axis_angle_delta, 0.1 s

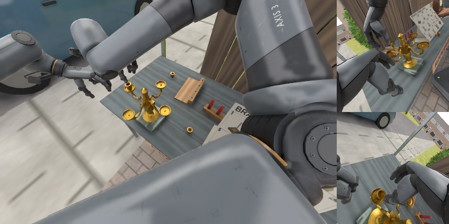R 551 -17 254, -2 -1 -100, 80 -60 -1, 46, tips 17 15 124, 26 78 125, 6 78 125, -13 40 66. L 553 129 205, -26 -19 -95, 0 98 -20, 67, tips 17 -5 124, 27 -88 125, 6 -88 125, -13 -41 67. Base. Head -23 59. Camera 112 -25 599, 47 -20 -86, -39 -92 0

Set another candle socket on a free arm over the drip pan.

right position: 2.6 -4.7 0.5; rotation: -0.03 -0.06 1.00 4.5; thumb: 0.0 0.0 0.0; index: 0.0 0.0 0.1; middle: 0.0 0.0 0.0; ring: 0.0 0.0 0.0
left position: 0.0 -0.1 0.0; rotation: 0.99 0.12 0.02 0.1; gripper: 6.7; thumb: 0.0 0.0 0.0; index: 0.0 0.0 0.0; middle: 0.0 0.0 0.0; ring: 0.0 0.0 0.0
base: 0.0 0.0 0.0
